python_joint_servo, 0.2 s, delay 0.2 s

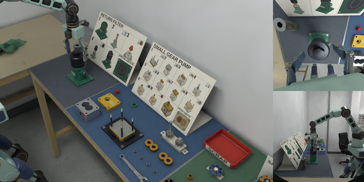R joints -32 42 -42 86 30 64 150, 575 48 162, -2 0 -100, 24 -97 -1, 112. Torso joints 396. Base. Camera -114 -1197 1080, 51 56 -65, 74 -67 0
arm.servo_j([-0.565, 0.731, -0.734, 1.508, 0.524, 1.123, 2.622])
arm.gripper.move(0.112)
torso.move(0.396)
base.move(0.000, 0.000, 0.000)

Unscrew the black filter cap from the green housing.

arm.servo_j([-0.561, 0.746, -0.723, 1.523, 0.536, 1.094, 2.613])
